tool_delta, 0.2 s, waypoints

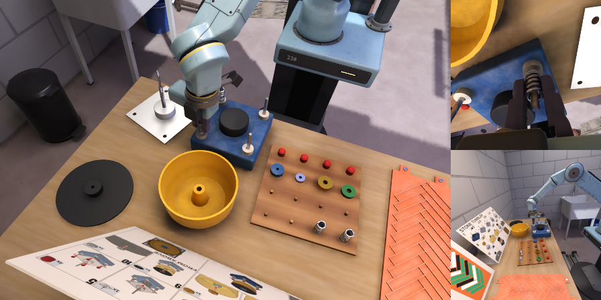R -33 514 430, 0 100 0, -83 0 56, 17. Base. Camera 605, 2 82 58, 100 -3 0

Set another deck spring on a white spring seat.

R499501503501501501508
